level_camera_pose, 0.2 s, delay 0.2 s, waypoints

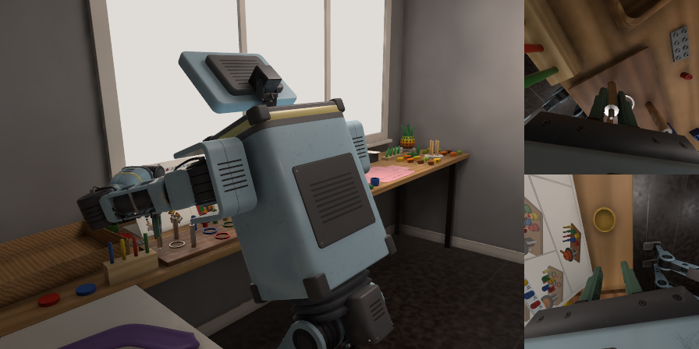R 28 490 1604, 0 100 -1, 77 0 -63, 33. L -389 492 1307, 0 100 0, -4 0 100, 19. Base. Camera 584, -1 22 97, 100 4 0
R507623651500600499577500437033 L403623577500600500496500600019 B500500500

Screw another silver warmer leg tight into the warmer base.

L403626577501600501496499600011 B500499500
